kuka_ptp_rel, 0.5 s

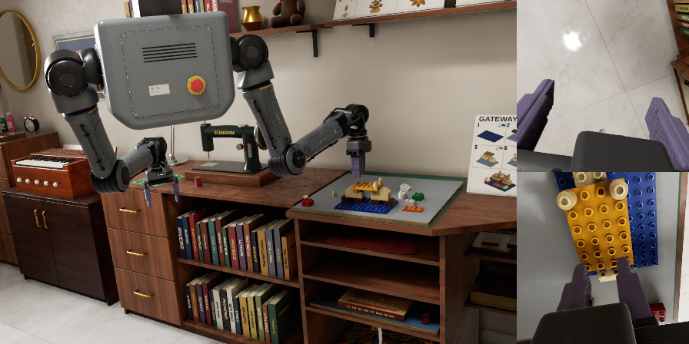R joints -5 11 66 100 26 -110 53, 146 -663 888, 0 0 -100, -59 81 0, 28. L joints 15 -9 -29 79 -5 -97 35, 463 -11 829, 0 0 -100, 0 -100 0, 94. Torso joints 496. Base. Camera -1371 257 1367, 91 -33 -25, -36 -93 -9

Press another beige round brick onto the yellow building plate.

R: PTP_REL {A1 5.03, A2 0.46, A3 -12.58, A4 -7.19, A5 2.08, A6 6.18, A7 9.39}
